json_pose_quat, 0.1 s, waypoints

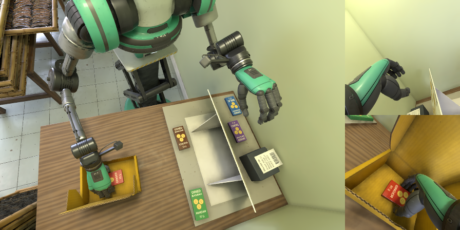R 420 -429 860, -1 1 -100, 97 -25 -1, 65, tips 15 7 124, 21 86 125, 5 88 125, -13 86 121, -27 89 109. L 541 42 1223, 70 -11 -71, -70 12 -71, 42, tips 14 -19 124, 21 -75 125, 4 -75 125, -12 -76 122, -27 -78 109. Base. Camera 537 -296 1606, -28 32 -91, 55 83 12
{"right": {"position": [0.420, -0.429, 0.860], "rotation": [0.006, -0.789, -0.614, 0.001], "gripper": 0.065, "thumb": [0.015, 0.007, 0.124], "index": [0.021, 0.086, 0.125], "middle": [0.005, 0.088, 0.125], "ring": [-0.013, 0.086, 0.121], "little": [-0.027, 0.089, 0.109]}, "left": {"position": [0.541, 0.042, 1.223], "rotation": [0.248, -0.597, 0.706, -0.291], "gripper": 0.042, "thumb": [0.014, -0.019, 0.124], "index": [0.021, -0.075, 0.125], "middle": [0.004, -0.075, 0.125], "ring": [-0.012, -0.076, 0.122], "little": [-0.027, -0.078, 0.109]}, "base": [0.000, 0.000, 0.000]}

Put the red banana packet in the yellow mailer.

{"right": {"position": [0.419, -0.429, 0.892], "rotation": [0.005, -0.787, -0.617, -0.001], "gripper": 0.064, "index": [0.021, 0.087, 0.125], "middle": [0.005, 0.086, 0.125]}, "left": {"index": [0.021, -0.074, 0.125], "middle": [0.005, -0.075, 0.125]}}
